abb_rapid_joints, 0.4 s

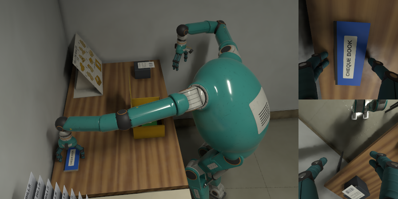R joints 91 81 -44 129 102 -100 -18, 396 -231 167, 0 1 -100, 1 100 1, 105, tips 0 -62 145, 12 60 147, -12 60 146. L joints 79 79 -62 37 98 -80 17, 526 647 16, 1 0 -100, -76 -65 -1, 98, tips 0 58 145, 12 -57 147, -12 -56 147. Torso joints 385. Base. Camera -449 1279 1238, 46 -63 -62, -82 -57 -3
T_ROB_R: MoveAbsJ [90.6,81.1,-44.1,128.8,101.9,-99.9,-18.2], vmax, fine, tool0;
T_ROB_R: g_MoveTo 104.8;
T_ROB_R: Set_thumb [0.0,-61.7,145.1];
T_ROB_R: Set_index [11.5,60.2,146.6];
T_ROB_R: Set_middle [-11.5,60.3,146.4];
T_ROB_L: MoveAbsJ [79.4,78.8,-61.8,36.8,98.2,-80.2,16.8], vmax, fine, tool0;
T_ROB_L: g_MoveTo 97.7;
T_ROB_L: Set_thumb [0.0,58.2,145.5];
T_ROB_L: Set_index [11.5,-56.9,146.9];
T_ROB_L: Set_middle [-11.5,-56.2,146.8];
Set_torso [384.6];
Set_base [0.0,0.0,0.0];

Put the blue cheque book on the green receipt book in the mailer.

T_ROB_R: MoveAbsJ [90.8,80.9,-44.2,128.7,101.9,-100.1,-18.1], vmax, fine, tool0;
T_ROB_R: g_MoveTo 105.1;
T_ROB_R: Set_thumb [0.0,-61.9,145.2];
T_ROB_R: Set_index [11.5,60.5,146.5];
T_ROB_R: Set_middle [-11.5,61.1,146.2];
T_ROB_L: MoveAbsJ [79.8,77.7,-61.9,34.7,98.1,-80.8,15.6], vmax, fine, tool0;
T_ROB_L: g_MoveTo 71.2;
T_ROB_L: Set_thumb [0.0,45.1,145.3];
T_ROB_L: Set_index [11.5,-41.9,146.6];
T_ROB_L: Set_middle [-11.5,-41.7,146.5];
Set_base [0.2,0.0,0.0];
